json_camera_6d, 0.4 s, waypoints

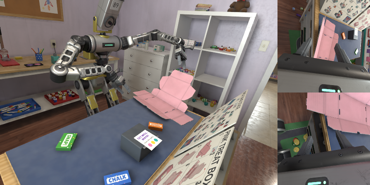R -96 -8 1063, 57 70 43, 71 -16 -68, 70. L 319 -194 1069, 0 94 -33, -62 -26 -74, 70. Base. Camera 494, 11 -91 -41
{"right": {"position": [-0.096, -0.008, 1.063], "rotation": [0.403, -0.699, 0.591, 0.714, -0.163, -0.680], "gripper": 0.070}, "left": {"position": [0.319, -0.194, 1.069], "rotation": [0.781, -0.203, -0.591, -0.625, -0.257, -0.737], "gripper": 0.070}, "base": [0.000, 0.000, 0.000]}

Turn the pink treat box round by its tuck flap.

{"right": {"position": [-0.096, -0.007, 1.063], "rotation": [0.402, -0.699, 0.591, 0.715, -0.163, -0.680], "gripper": 0.070}, "left": {"position": [0.325, -0.160, 1.079], "rotation": [0.790, -0.174, -0.588, -0.608, -0.340, -0.717], "gripper": 0.070}, "base": [0.000, 0.000, 0.001]}
